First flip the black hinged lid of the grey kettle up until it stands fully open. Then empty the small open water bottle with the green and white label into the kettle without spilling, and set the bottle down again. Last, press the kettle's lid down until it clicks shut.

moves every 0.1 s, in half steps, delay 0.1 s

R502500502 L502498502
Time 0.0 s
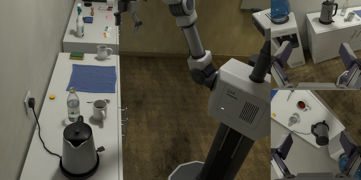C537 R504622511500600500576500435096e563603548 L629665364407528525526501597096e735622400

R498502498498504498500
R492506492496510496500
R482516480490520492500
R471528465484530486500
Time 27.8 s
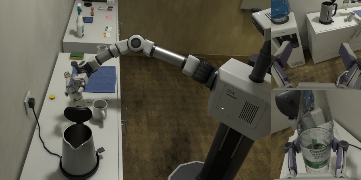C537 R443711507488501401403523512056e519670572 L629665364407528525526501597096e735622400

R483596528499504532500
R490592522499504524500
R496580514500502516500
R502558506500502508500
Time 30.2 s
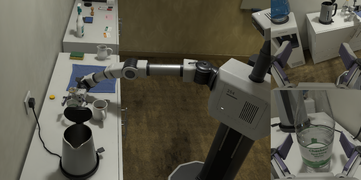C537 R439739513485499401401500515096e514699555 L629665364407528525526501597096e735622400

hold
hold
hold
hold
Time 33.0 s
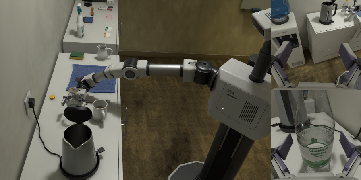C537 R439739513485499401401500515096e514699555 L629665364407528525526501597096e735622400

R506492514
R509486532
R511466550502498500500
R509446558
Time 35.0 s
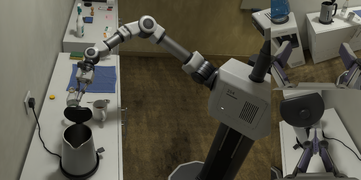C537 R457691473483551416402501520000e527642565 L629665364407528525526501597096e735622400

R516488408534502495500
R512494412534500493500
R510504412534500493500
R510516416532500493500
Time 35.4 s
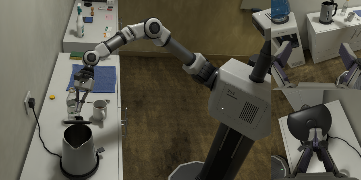C537 R459689454485571431402500521000e530631539 L629665364407528525526501597096e735622400

R510528428528500493500
R509534444524500495500
R507530464516500498500
R504522482
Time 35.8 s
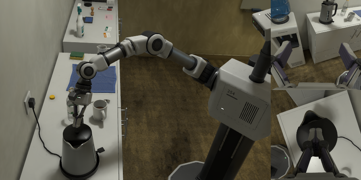C537 R461696440489584447402500521000e532635514 L629665364407528525526501597096e735622401

R504518496500500500500
R502518502
R502520502
R502520502
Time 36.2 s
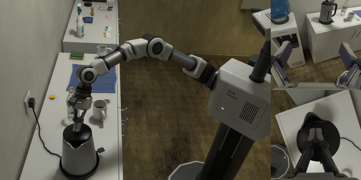C537 R461698438488584447402499521000e532637510 L630665364407528525526501597096e735622401

R502518504502500498500
hold
R502516504
hold
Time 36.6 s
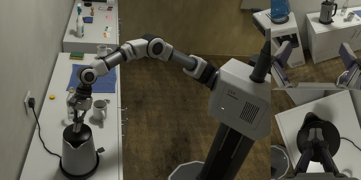C537 R461699438488584448402499521000e532638510 L630665364407528525526501597096e735622400

R502514504502500498510
R502500506
R504480512502500498536
R504446522
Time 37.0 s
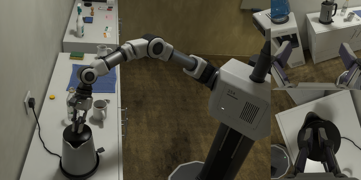C537 R462698438488585448402500521025e532637510 L630665364407528525526501597096e735622400

R507412532500500500540
R513396542500500500540
R515400548500500500540
R511424542500500500519
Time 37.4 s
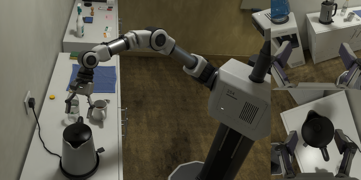C537 R463681445488585448402500521089e535631516 L629665364407528525526501597096e735622401

R505450530
R502476514
hold
hold
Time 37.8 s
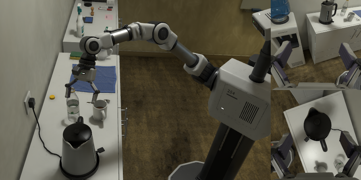C537 R464672450488585448402500521096e537626521 L629665364407528525526501597096e735622400

hold
hold
hold
R502500504
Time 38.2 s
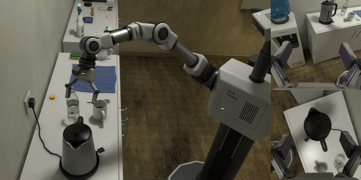C537 R464672450488585448402500521096e537626521 L629665364407528525526501597096e735622400

hold
hold
hold
hold
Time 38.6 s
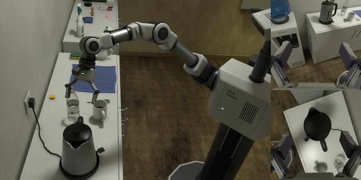C537 R464672450488585448402500521096e537626521 L629665364407528525526501597096e735622400

hold
hold
hold
hold
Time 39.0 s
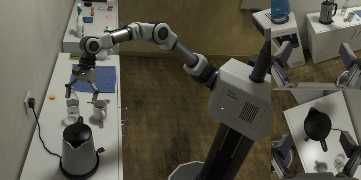C537 R464672450488585448402500521096e537626521 L629665364407528525526501597096e735622400

hold
hold
hold
hold
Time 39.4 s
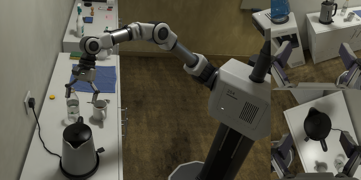C537 R464672450488585448402500521096e537626521 L629665364407528525526501597096e735622400

hold
hold
hold
hold
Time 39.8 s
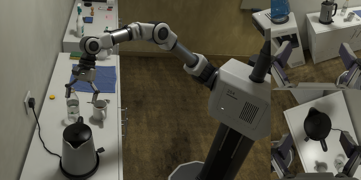C537 R464672450488585448402500521096e537626521 L629665364407528525526501597096e735622400

done
